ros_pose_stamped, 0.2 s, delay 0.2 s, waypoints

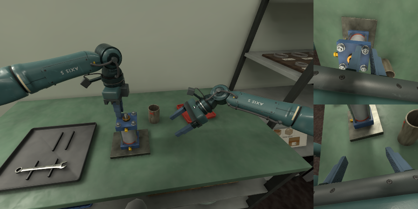R 493 -139 94, -1 77 -64, 100 0 -1, 85. L 524 79 166, -1 1 -100, 99 -14 -1, 21. Base. Camera 115 -11 500, 79 -10 -61, -13 -99 0
right_pose: {position: {x: 0.4934, y: -0.1391, z: 0.0940}, orientation: {x: -0.641, y: -0.640, z: -0.296, w: 0.304}}
right_gripper: {position: 0.0853}
left_pose: {position: {x: 0.5235, y: 0.0793, z: 0.1657}, orientation: {x: -0.755, y: -0.656, z: -0.001, w: 0.008}}
left_gripper: {position: 0.0206}
base: {forward: 0.0000, left: 0.0000, turn_left: 0.000}

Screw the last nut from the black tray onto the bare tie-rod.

right_pose: {position: {x: 0.4934, y: -0.1383, z: 0.0938}, orientation: {x: -0.639, y: -0.639, z: -0.299, w: 0.306}}
left_pose: {position: {x: 0.5234, y: 0.0792, z: 0.1661}, orientation: {x: -0.735, y: -0.678, z: 0.001, w: 0.007}}
base: {forward: 0.0002, left: 0.0001, turn_left: 0.001}
